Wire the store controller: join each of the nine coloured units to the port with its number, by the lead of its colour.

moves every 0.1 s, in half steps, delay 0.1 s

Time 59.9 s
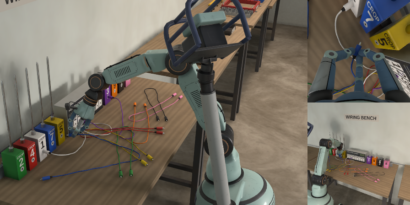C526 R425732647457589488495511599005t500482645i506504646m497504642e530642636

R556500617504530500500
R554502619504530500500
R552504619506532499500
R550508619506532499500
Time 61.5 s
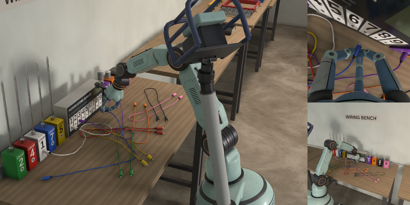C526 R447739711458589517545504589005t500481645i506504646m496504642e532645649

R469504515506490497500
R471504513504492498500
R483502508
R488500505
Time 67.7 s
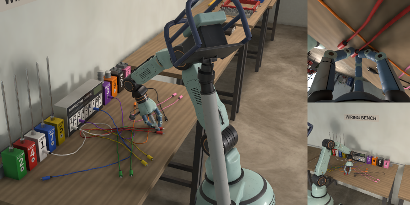C526 R511749686547588492492513599006t500481645i504504641m494503645e535642645

R502478500
R498454500502496504500m534480465
R482442498501482514500t500525486i479485482m529482473
R461444496498462524500t500521489i483488487m525484479
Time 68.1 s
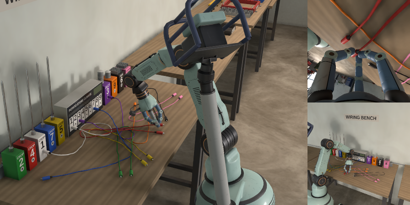C526 R510742687544589494489512599005t500482645i503505641m494504645e538641643

R441458496493438533500m525484478
R427472497490418535500t500523487i482487484m527483476
R421482498491410533500t500526484i478485480m530482471
R421488498495406529500t500529482i476483477m533480467
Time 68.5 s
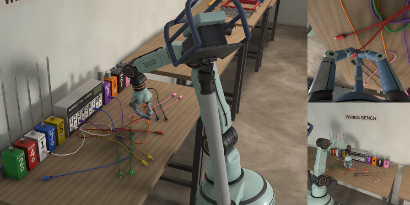C526 R493734686518598507433507573005t500481645i504505641m494504645e547636635

R423494498498404524500t500530481i474483475m534480465
R424498500502402522500
R424500500508404519500
R424502500512404519500
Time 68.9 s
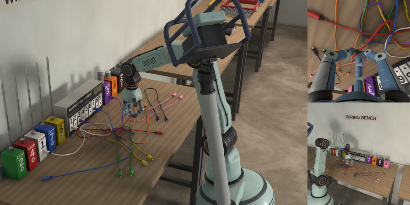C526 R476733686494599513401493509005t500482645i503505641m494504645e547636635

R422506500518402516500
R420508500524404514500
R416512503528404513500
R414516505529408511500
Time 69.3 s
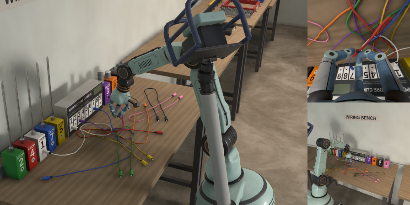C526 R459734686475595516417487446005t500482645i503505641m494504645e544637636

R414522507533414509500
R418528508533424507500
R441526508523450506500
R463522508510476503500
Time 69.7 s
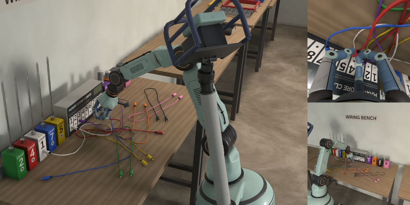C526 R441739687460590517463501407005t500482645i503505641m494504645e536641640

R484514506
R494504503t500525486i479485482m529482473
R500500500t500521488i483487486m525485478
hold
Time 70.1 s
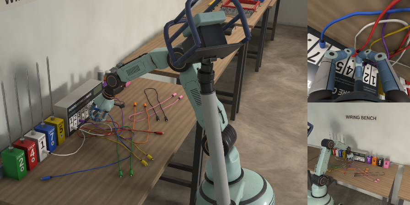C526 R438741688458589517469503405005t500482645i504505641m494504645e532643642

hold
hold
hold
hold
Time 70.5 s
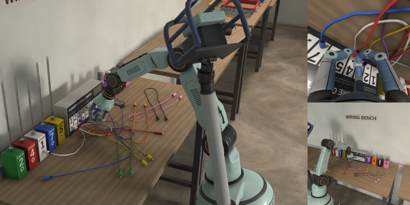C526 R438741688458589517469503405005t500482645i504505641m494504645e532643642

hold
hold
hold
R487500495500500502500
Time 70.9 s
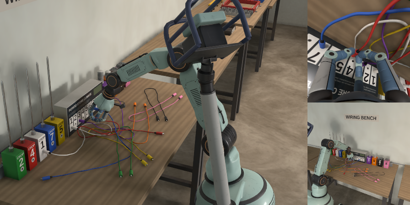C526 R438741688458589517469503405005t500482645i504505641m494504645e532643642

R477498490500502504500
R473498489501504506500
R475498491
R479500496500502504500
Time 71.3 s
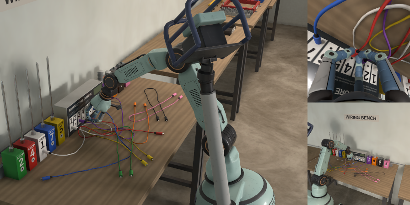C526 R433741686455588518467503406005t500482645i504505641m494504645e530644642

R486500501
R488500505
R488500505
R486500505
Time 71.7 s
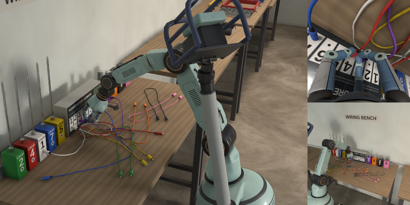C526 R430741687455587518466502406005t500482645i504505641m494504645e528645642

R486500505t500523487i481487484m527484476
Rt500526485i478485481m530482472
R490500503t500529483i475483477m532481468
Rt500530481i474482475m533480465
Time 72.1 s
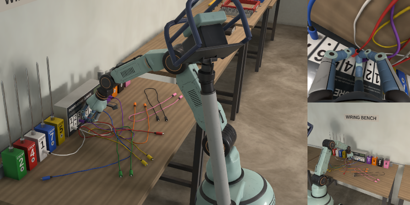C526 R429740687455587518466502406005t500482645i504505641m495504645e527646643

hold
R494500503
R500502500
R508502497
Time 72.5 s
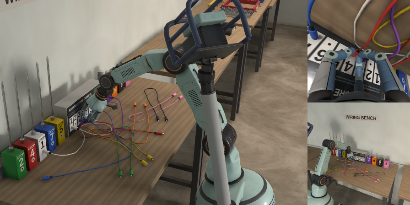C526 R429740687455587519466502406005t500482645i504505641m495504645e527646643

R510502495
R510502495t500527484i477484479m531481470
Rt500526485i478484480m530482471
R500502498t500521489i483487487m525485479
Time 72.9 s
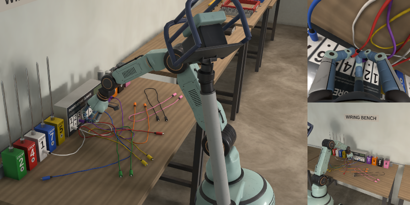C526 R430741686454587519466502406005t500482645i504505641m494504645e528645642

R494500501i483487486
R490500503
R488500505
R486500505t500525486i480486482m528483474
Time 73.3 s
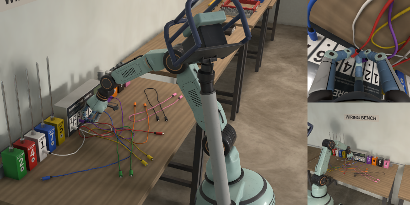C526 R429741687455587519466502406005t500482645i504505642m494504645e528645642

R488502503t500527483i477484478m531481469
Rt500530481i474482474m533480465
hold
hold
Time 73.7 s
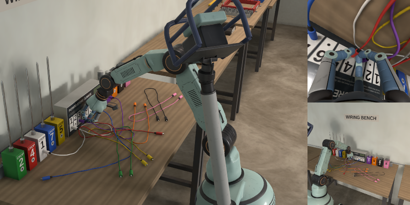C526 R429741687455587519466502406005t500482645i504505641m495504645e527646643

R494500503
R498498500
R500498500
R504498500
R506498497
